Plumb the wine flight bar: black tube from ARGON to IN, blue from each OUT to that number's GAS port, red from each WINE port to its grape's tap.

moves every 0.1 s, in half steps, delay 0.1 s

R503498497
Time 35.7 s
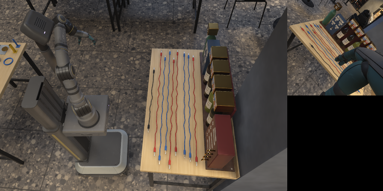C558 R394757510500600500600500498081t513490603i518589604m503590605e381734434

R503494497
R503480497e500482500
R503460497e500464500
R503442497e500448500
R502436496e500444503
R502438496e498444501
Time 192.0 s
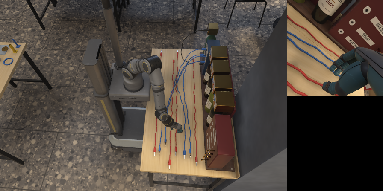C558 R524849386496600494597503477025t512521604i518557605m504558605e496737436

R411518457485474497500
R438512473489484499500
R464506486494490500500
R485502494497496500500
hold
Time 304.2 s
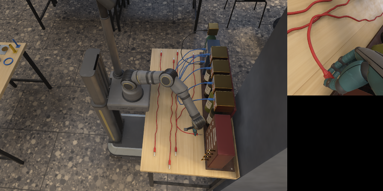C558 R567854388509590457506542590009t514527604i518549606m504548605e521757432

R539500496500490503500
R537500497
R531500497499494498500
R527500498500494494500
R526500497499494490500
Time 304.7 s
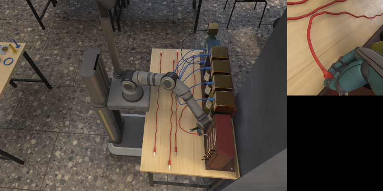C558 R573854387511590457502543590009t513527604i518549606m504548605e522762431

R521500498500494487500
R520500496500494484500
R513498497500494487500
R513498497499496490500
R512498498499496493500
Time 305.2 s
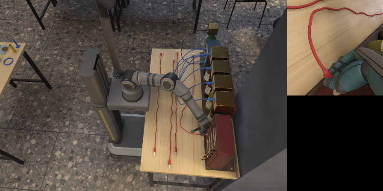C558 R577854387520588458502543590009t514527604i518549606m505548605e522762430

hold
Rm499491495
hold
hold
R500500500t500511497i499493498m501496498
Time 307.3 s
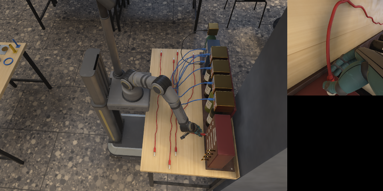C558 R573855387571561465507543590023t513522605i518556605m504557605e507751414

R490502498497488463500
R493502498497490471500
R494502500499492480500
R496502498498496488500
hold
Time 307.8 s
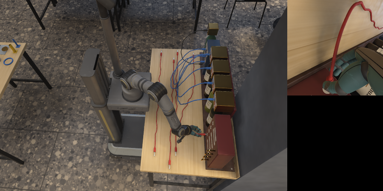C558 R572855386583546469510543590023t513522605i518556605m504557605e502754407

hold
Rt500503500i500497500m500497500
Rt500505500i500495500m500495500
Ri500495500m500495500
Rt500505500i500495500m500495500
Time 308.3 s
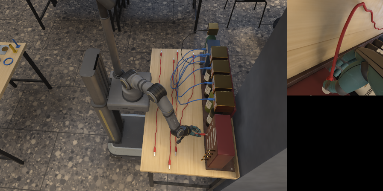C558 R572855386584545469510543590016t513525605i518553605m504554605e502754407

Rt500504500i500495500m500495500
Rt500504500i500495500m500495500
Rt500505500i500494500m500499500
Rt499505500i500494500
Rt499500500i500494499
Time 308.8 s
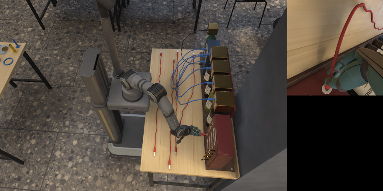C558 R572855386584545469510543590005t513530605i518546606m504549606e502754407

Rt501515494i499489495m500492497
Rt503529486i498480490m500487495
Rt504531483i498479488m500487494
Rt504531483i498478488
R506498498t504534481i498476487m501486493
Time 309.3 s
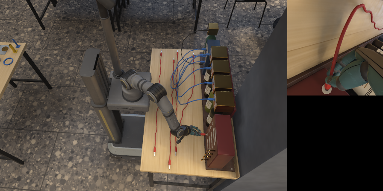C558 R572855386584545469510543590001t513532604i518544605m502548606e502754407

R510500499t505536477i497474485m502485492
R517500499
R524500498t505537477m503485492
R530500495
R535500494
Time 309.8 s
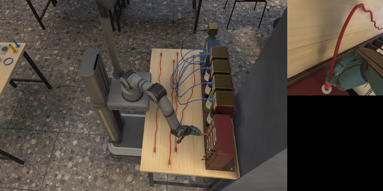C558 R573855386584545469510543590001t514533604i519544606m507549606e503754407

R536498493
R535500494
hold
hold
R512500498
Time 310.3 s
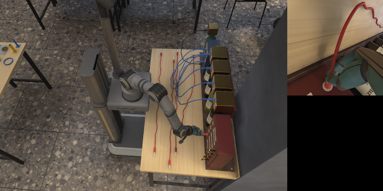C558 R575855386584545469509543590001t514533604i519544606m507549606e504755407

R504500499
R499500498
R493500501
R493500501
Rt504534480i497476486m497484492
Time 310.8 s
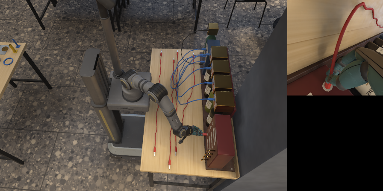C558 R575855386584545469510543590001t514533604i519544606m507549607e504755407

Rt503529485i497479489m497486493
Rt504532482i497477487m497485492
Rt505535478i497475485m497484491
Rt504534480i497475486
Rt503530484i497478489m497487494
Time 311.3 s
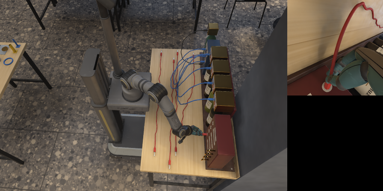C558 R574855386584545469510543590000t514533604i518544606m507548606e503755407

Rt503527486i498481490m497488494
Rt501513494i499494496m497496496
Rt500495499i500508499m498506498
Rt500488500i500513499m500511500
Rt500486501i500514500m499512502
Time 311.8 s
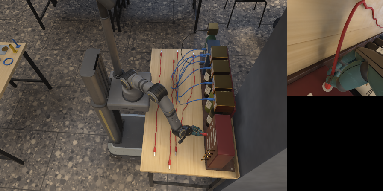C558 R574855386584545469510543590010t513529603i518550605m504552604e503755407

Rt500491501i500509500m499506501
Ri500502500
Rt499500500
R498496501t500501500
R496490501
R490482501501500502500
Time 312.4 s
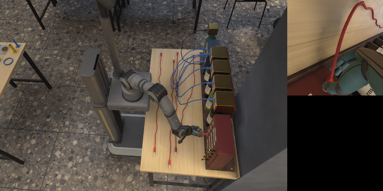C558 R574855386584545469510543590024t513521604i518558605m503558605e503754407

R482472500501502504500
R474464501503508510500
R467458501506514516500
R463460500508520525500
R462464498510522531500
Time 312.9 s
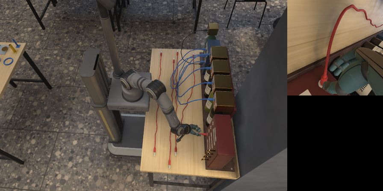C558 R568848386578552465512542590024t513521604i518558605m503558605e501746411

R463470497511526535500
R464474491511528538500
R464478488511530538500
R464480486512530537500
R463482484514532535500
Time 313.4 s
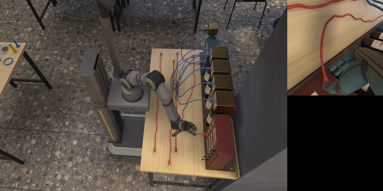C558 R561844385558570458518539590024t513521604i518558605m503558605e500738420

R462482483515534530500
R460484481516538526500
R459484479517540517500
R459488479519542510500
R461488478518544503500
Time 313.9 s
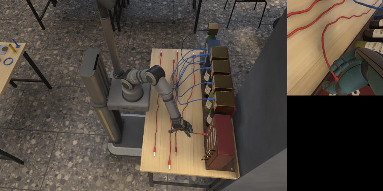C558 R551841381532584456536533587024t513521604i518558605m503558605e500736424

R461490478517546499500
R462492477516546497500
R462494477516546497500e475492489
R464494476517546496500
R462496474517546496500
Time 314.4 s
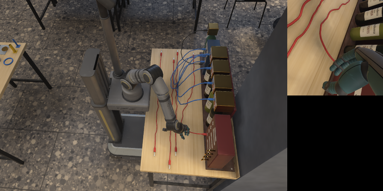C558 R544840377520588457560523576024t513521604i518558605m503558605e496734422

R462498474517546496500
R462498474516546494500
R464500473516546494500
R464502473516546494500
R466504472517546496500
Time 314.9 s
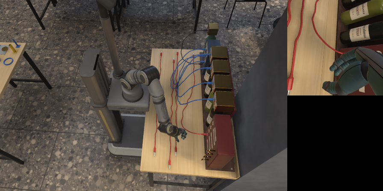C558 R536839372511592463582513555024t513521604i518558605m503558605e493733420

R466506472517546496500
R466510472516546497500
R468514472515546496500
R470518470515546496500
R476524471516546494500
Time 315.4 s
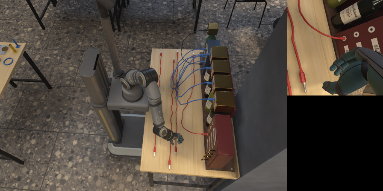C558 R529842366502596473597505524024t513521604i518558605m503558605e492734417

R480530473516546494500
R488534476516542494500
R493538482515538496500
R498534486512532498500
R502528490507524499500
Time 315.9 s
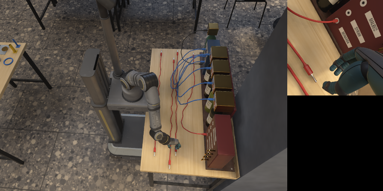C558 R526848361499599484600500496024t513521604i518558605m503558605e493739412

R503520495504516499500
hold
hold
hold
hold
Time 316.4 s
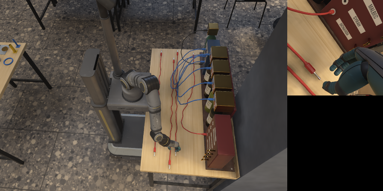C558 R526851361499599486599500489024t513521604i518558605m503558605e493740411

R504506502
R508512506
R516526513
R522538520500498500500
R526552525
R526560525
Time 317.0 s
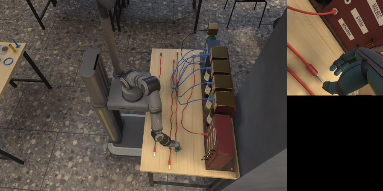C558 R528855363499599486599500490024t513521604i518558605m503558605e496743410

R524560522
R519556516
R512546508
R507536505
R504524502
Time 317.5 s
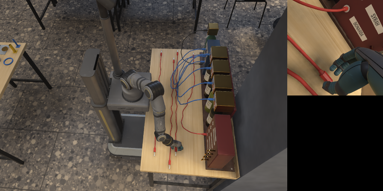C558 R532867366499599486599500490024t513521604i518558605m503558605e500751407

R501516502
hold
hold
Ri500501501
Rt500502500i500500501m500497500
Rt500505500i500497501m500495500
